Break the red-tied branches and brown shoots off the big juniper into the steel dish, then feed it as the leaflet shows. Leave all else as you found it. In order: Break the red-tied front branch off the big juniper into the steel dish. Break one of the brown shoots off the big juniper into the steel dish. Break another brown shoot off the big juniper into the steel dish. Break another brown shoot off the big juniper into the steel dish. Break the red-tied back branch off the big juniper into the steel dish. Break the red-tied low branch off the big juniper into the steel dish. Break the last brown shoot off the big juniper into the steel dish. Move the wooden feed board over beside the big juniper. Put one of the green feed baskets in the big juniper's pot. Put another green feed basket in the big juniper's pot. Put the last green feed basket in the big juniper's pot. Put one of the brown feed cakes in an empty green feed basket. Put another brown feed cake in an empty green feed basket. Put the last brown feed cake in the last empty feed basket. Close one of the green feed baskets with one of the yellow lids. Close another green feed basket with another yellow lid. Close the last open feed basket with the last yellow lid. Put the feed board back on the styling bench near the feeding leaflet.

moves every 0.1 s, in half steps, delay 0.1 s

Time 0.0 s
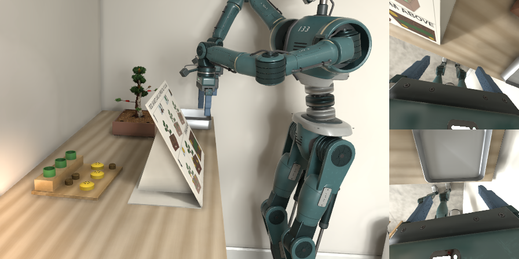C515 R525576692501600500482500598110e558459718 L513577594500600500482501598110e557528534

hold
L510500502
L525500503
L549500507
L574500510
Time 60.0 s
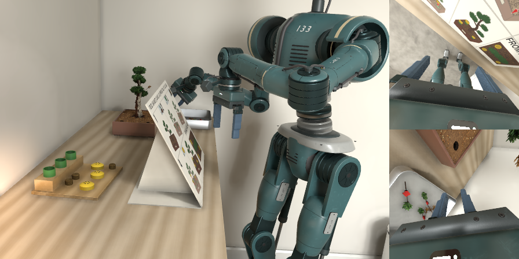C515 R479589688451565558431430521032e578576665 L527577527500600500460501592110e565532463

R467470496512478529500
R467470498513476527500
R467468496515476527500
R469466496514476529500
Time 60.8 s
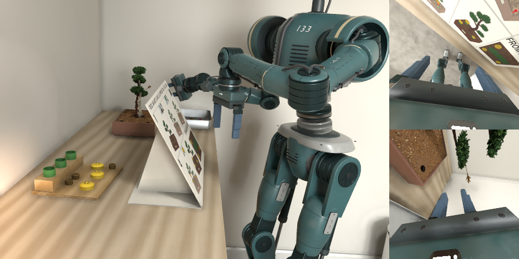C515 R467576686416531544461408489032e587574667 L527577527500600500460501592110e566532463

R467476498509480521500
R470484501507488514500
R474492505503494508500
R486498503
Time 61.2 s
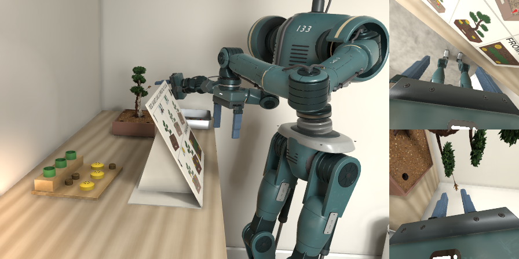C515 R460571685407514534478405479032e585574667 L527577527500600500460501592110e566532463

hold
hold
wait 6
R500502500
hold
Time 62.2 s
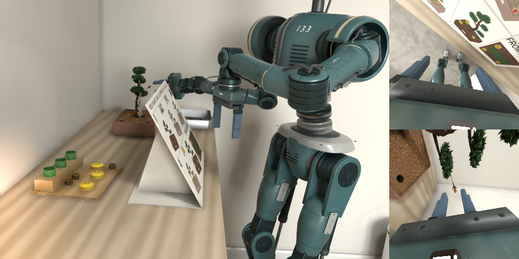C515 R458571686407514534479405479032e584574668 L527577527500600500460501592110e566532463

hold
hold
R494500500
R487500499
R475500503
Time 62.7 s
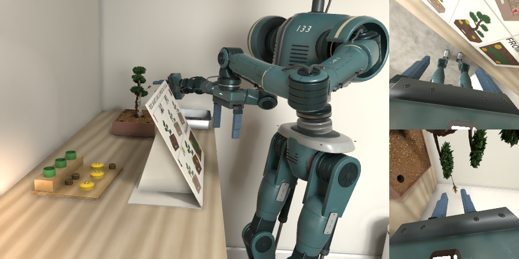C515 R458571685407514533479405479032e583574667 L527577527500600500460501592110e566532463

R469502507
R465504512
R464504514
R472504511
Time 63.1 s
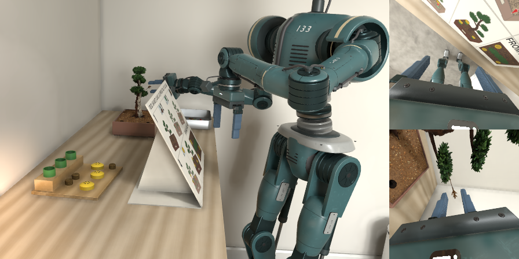C515 R452572687407513534479405479032e578574668 L527577527500600500460501592110e565532463

R480504507
hold
R497500501
hold
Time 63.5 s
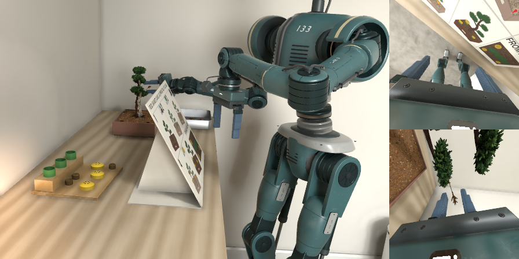C515 R448573688407514534479405479032e573574669 L527577527500600500460501592110e566532463

R500500500502500501468
R500500500
hold
hold
hold
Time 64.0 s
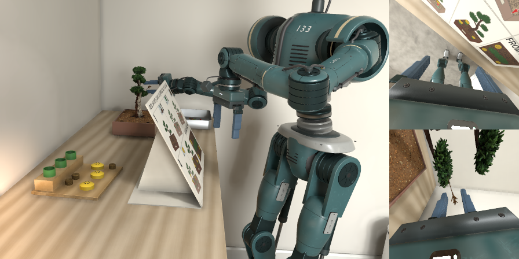C515 R448572688407513534479405478032e573574669 L527577527500600500460501592110e565532463

hold
hold
hold
hold
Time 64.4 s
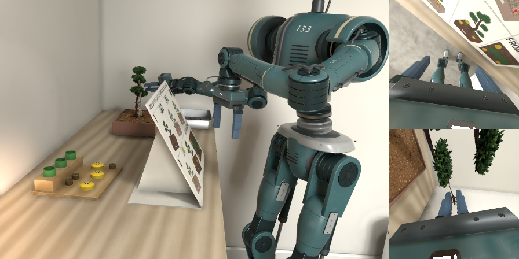C515 R448572688407513534479405478012e573574669 L527577527500600500460501592110e565532463

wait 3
R502498505
R506498511498500499500
R514502519496500494500
R525510525494498487500
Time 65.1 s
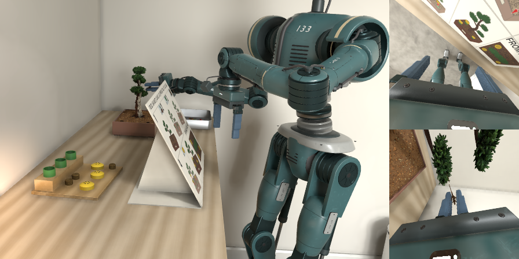C515 R449573690407515533477405479012e575572671 L527577527500600500460501592110e565532463

R539520526492498477500
R552530527488498470500
R557538525486498464500
R559540525487498463500
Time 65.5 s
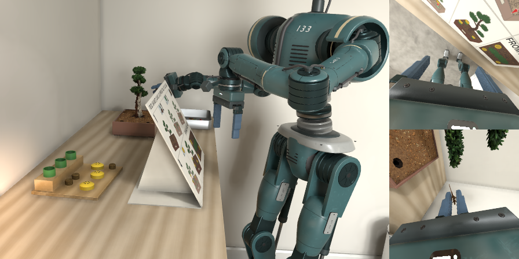C515 R457577695410532531462409484012e580563681 L527577527500600500460501592110e566532463

R559540525487496463500e526416549
R559538525487496463500e524434533
R561538526485498462500e520452521
R561538524485498462500e517468511
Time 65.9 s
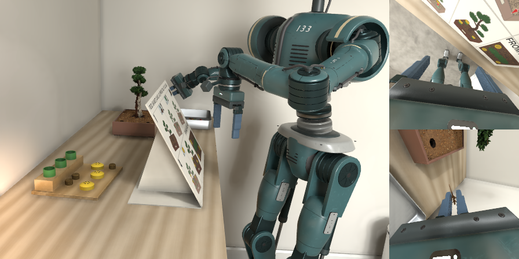C515 R469585701422557525439421491012e586546691 L527577527500600500460501592110e566532463

R562538522485498462500e515480506
R562538522484496464500e513492501
R564538523485496462500e508504497
R564536523485498462500e503514493
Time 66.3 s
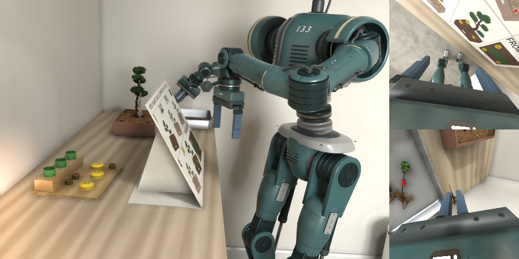C515 R482593706440578516420440496012e589541693 L527577527500600500460501592110e566532463

R561536520486498464500e497522490
R557540520487498467500e492528488
R544548515491498475500e488540482
R529554509494498483500e488538482
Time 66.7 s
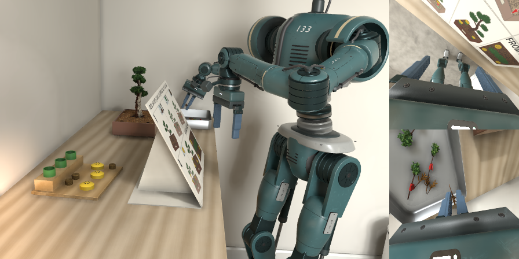C515 R494601711462592508408461499012e589545691 L527577527500600500460501592110e565532463

R516548504497498490500e492524488
R506534502
R500518500
R500506500
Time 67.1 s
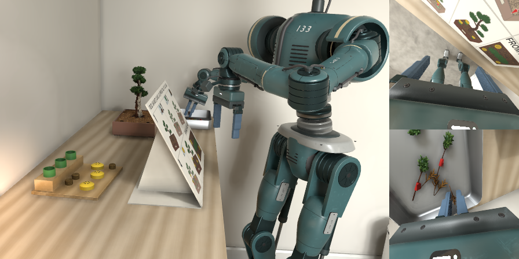C515 R497610712467594506406467499012e587551688 L527577527500600500460501592110e565532463

hold
R500500500
R500500500500500500512
hold
hold
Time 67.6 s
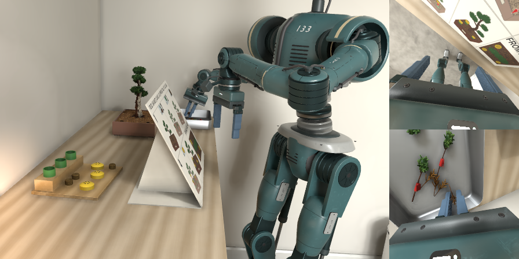C515 R497610712467594506406467499016e587551688 L527577527500600500460501592110e565532463

hold
hold
hold
R498486499
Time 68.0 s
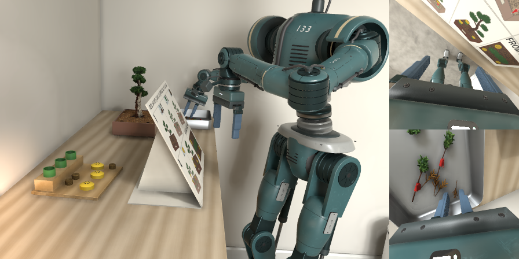C515 R497610712467594506406467499024e587551688 L527577527500600500460501592110e565532463

R494468500500502500500
R478452496499504497500
R456446491500508496540
R427454484498512493540
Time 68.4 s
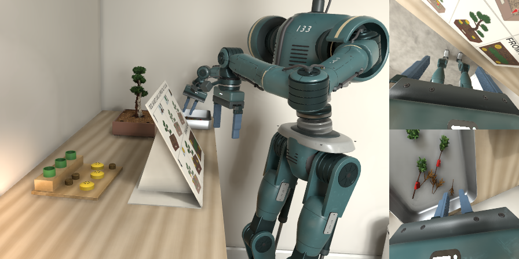C515 R496604711468594506405468500024e586549690 L527577527500600500460501592110e565532463

R407464478497518490540
R396470476498520488536
R396470476498518488500
R404470477498516488500
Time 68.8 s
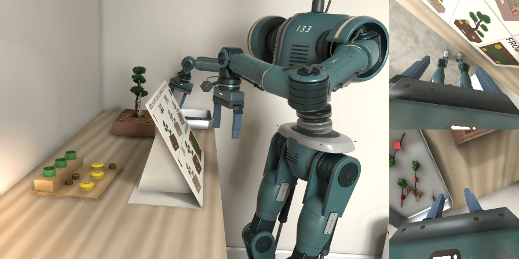C515 R475596706476597509404475513057e560541695 L527577527500600499460501592110e565532463

R414470479497516490500
R432466482499516491500
R454456482500514494500e439434497
R469450479498512493500e454434497
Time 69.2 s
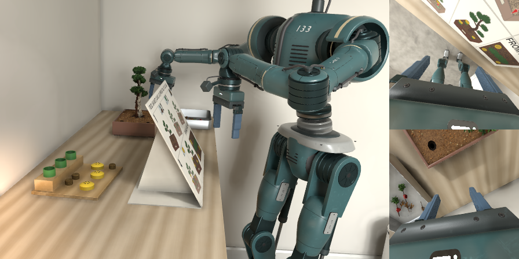C515 R460590702483598510404481523070e544531694 L527577527500600499460501592110e565532463

R480444479498512493500e461442495
R488436482498512493500e472450495
R495430481498512493500e479476494
R498424478498514493500
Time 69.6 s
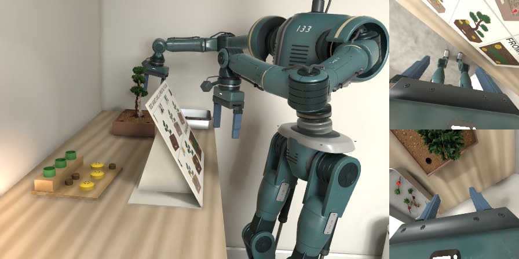C515 R455578698489599511406486532070e536519693 L527577527500600499460501592110e565532463

R498418473497514490500
R496414473497514490500
R496416473499514491500
R497424475498512493500
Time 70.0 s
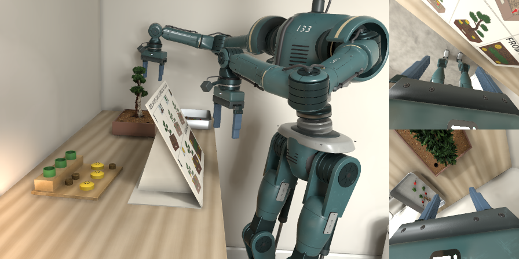C515 R455561693496599511409492541070e531522689 L527577527500600499460501592110e565532463

R496430477498512493500e460486476
R495440481498510493500e472466485
R497450486500508496500e486452497
R498456488500508496500e492452499
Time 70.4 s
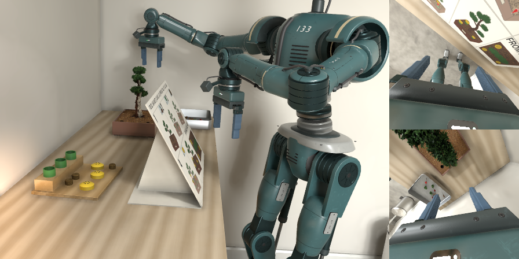C515 R454547688503599510413497549070e523520684 L527577527500600499460501592110e565532463

R500458489499508497500e494450498 Le500500500
R498460488499506497500e493450495 Le500500500
R498458488500506496500e494448493 Le500500500
R499456487500508496500e489444489
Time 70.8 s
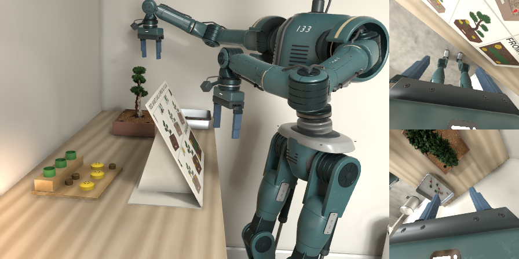C515 R454538686506599510416500554070e521510684 L527577527500600499460501592110e565532463

R499464491e497460492
R500482496501504498500e496478494
R500496500
R500500500500500500500
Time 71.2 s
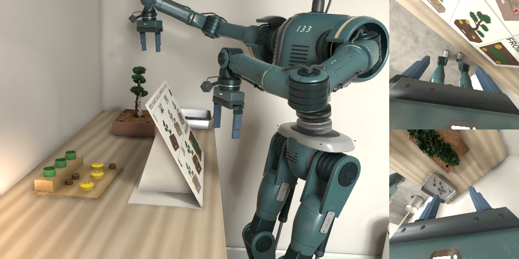C515 R454532684509599509418502557070e520502682 L528577527500600500460501592110e565532463

hold
hold
B500502504
B502507514
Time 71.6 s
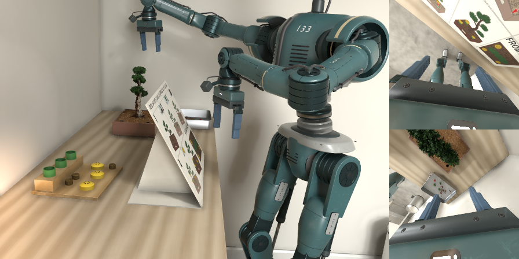C515 R454531684509599509418502557070e520502682 L527577527500600500460501592110e565532463

B505515530
B508524544
B509530555
B510533561
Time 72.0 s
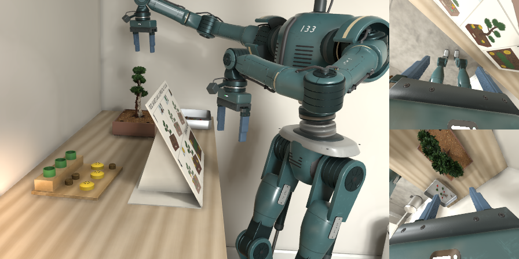C515 R447532667508599510414502551070e513502670 L532577516500600499453501588110e575532455

B510533562
B509531558
B508526550
B506519537
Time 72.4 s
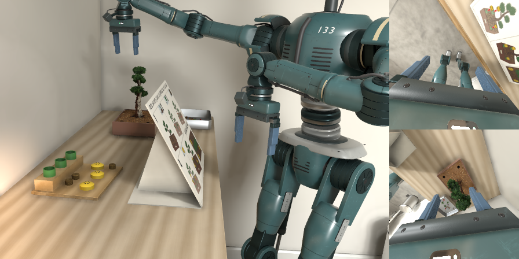C515 R436532623506599511406502535070e500502638 L546577489500600500439500579110e598532437

B504511521
B503505510
B507504515
B515508532
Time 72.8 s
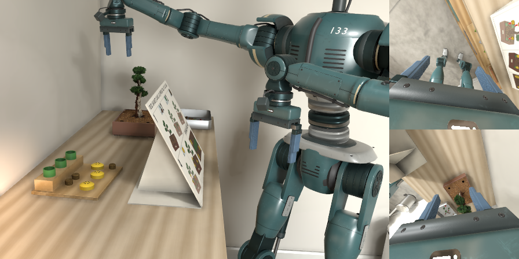C515 R433531604505599512404502528070e496502624 L553577479500600500433500574110e610532431

B524513550
B529518562
B532520567
B531520566
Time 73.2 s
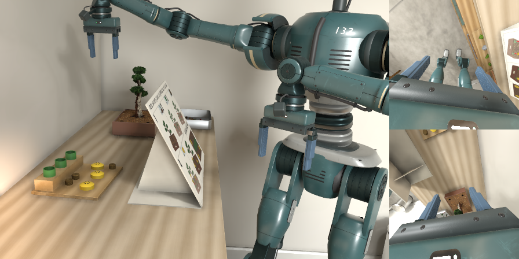C515 R425532573504599512401502515070e485502600 L559577463501600500424501565110e621532423

B528517559
B522513546
B514508529
hold
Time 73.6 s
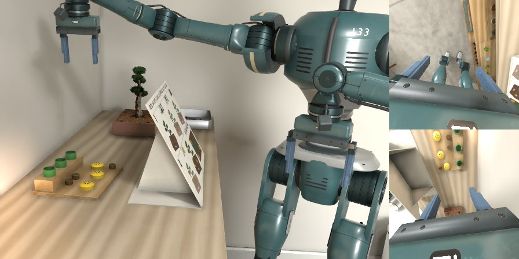C515 R420531527502599513400502498070e475502564 L572577442500600500414500551110e640532413

hold
hold
hold
hold
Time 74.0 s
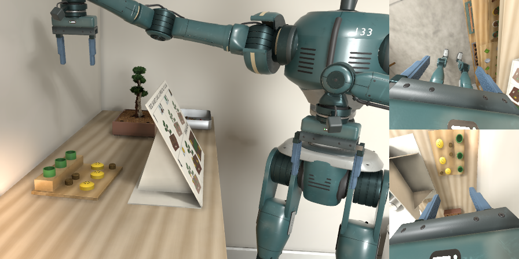C515 R420532523501599513400502497070e474502561 L573577441501600500413501550110e642532413

hold
hold
R504516506497502501500
R509534510493502502500
